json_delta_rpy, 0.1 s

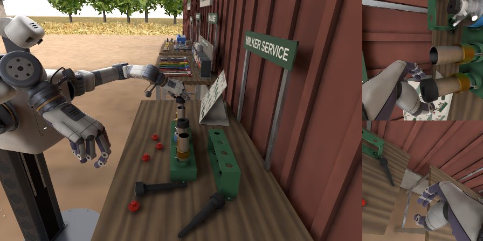R 504 -305 335, -1 -1 -100, 100 0 -1, 24, tips 15 27 124, 24 66 125, 6 67 125, -10 40 66, -21 39 59. L 540 462 221, 18 68 -71, -96 26 1, 64, tips 15 -7 125, 24 -86 125, 6 -86 125, -10 -40 66, -21 -39 60. Base. Camera 797 -680 641, -20 88 -43, 97 22 1

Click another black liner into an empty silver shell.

{"left": {"position": {"x": -1.3, "y": -8.7, "z": 13.1}, "rotation": {"roll": 0.3, "pitch": -0.5, "yaw": -1.4}, "grip": 0.69}}
